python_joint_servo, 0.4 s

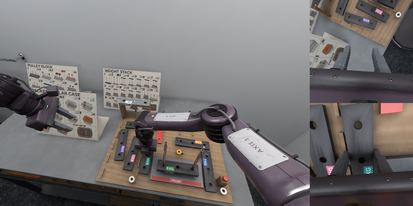R joints 73 1 -112 62 -62 -7 -14, 486 14 35, 4 -1 -100, -22 -98 0, 50. L joints 127 76 -117 113 -73 18 47, 469 294 357, 21 -32 -92, -97 -15 -17, 45. Torso joints 836. Base. Camera 138 -3 761, 71 -5 -70, -7 -100 0
right.servo_j([1.278, 0.012, -1.960, 1.074, -1.081, -0.127, -0.251])
right.gripper.move(0.050)
left.servo_j([2.214, 1.332, -2.043, 1.978, -1.271, 0.320, 0.822])
left.gripper.move(0.045)
torso.move(0.836)
base.move(0.000, 0.000, 0.000)

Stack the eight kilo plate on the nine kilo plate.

right.servo_j([1.354, 0.152, -1.848, 1.304, -1.214, -0.169, -0.009])
right.gripper.move(0.040)
left.servo_j([2.216, 1.336, -2.042, 1.986, -1.273, 0.318, 0.825])
